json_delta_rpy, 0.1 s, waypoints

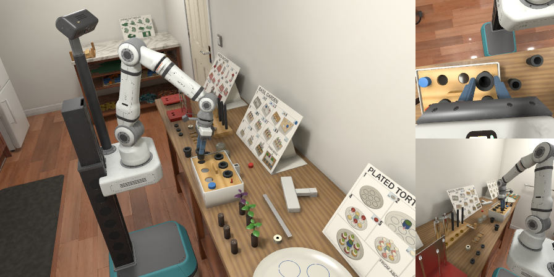R 346 -226 153, -26 1 -97, 6 100 0, 42. Base. Camera 87 -1404 920, 21 83 -51, 95 -30 -10

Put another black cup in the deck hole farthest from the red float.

{"arm": {"position": {"x": 0.0, "y": 0.1, "z": 0.0}, "rotation": {"roll": 0.2, "pitch": -0.4, "yaw": 0.1}, "grip": 0.29}, "base": {"forward": 0.4, "left": 0.0, "turn_left": 0.0}}
